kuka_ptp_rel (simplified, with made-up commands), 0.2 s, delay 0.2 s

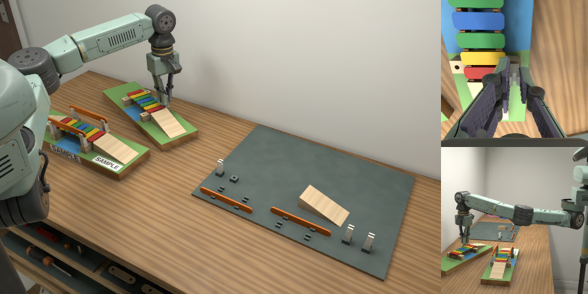R joints -47 99 84 72 83 98 87, 830 112 88, 0 0 -100, 92 -38 0, 11. Torso joints 618. Base. Camera -32 -551 693, 71 38 -60, 49 -87 2

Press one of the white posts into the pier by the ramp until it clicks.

PTP_REL {A1 0.04, A2 -0.03, A3 0.03, A4 -0.06, A5 0.02, A6 -0.01, A7 0.03}
GRIP(24.3)
